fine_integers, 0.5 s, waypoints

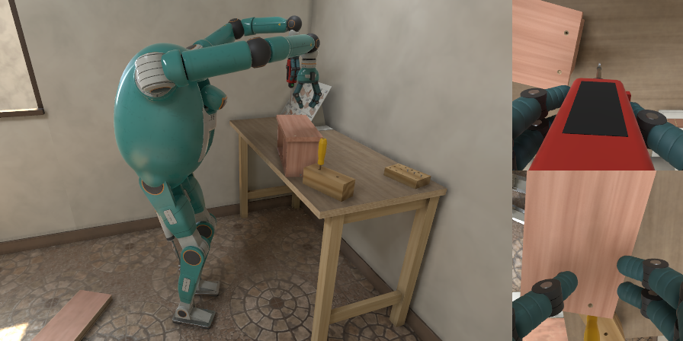R 516 117 1044, 2 1 -100, 93 37 2, 30, tips 0 -24 146, 12 23 147, -12 23 147. L 457 401 1115, 0 -1 -100, -32 95 -1, 35, tips 0 26 144, 12 -26 146, -12 -26 146. Base. Camera 407 -1202 1325, -7 91 -41, 100 8 1
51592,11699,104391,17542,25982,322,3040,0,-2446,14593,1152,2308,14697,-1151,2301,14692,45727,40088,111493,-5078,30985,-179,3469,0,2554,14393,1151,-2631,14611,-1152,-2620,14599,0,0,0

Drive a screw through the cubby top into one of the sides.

51578,11708,104400,17538,25978,329,3075,0,-2508,14545,1151,2377,14626,-1152,2378,14624,42317,33276,113539,-3149,31300,-290,1966,0,-1900,11709,1152,1218,12878,-1152,1226,12870,12,4,0
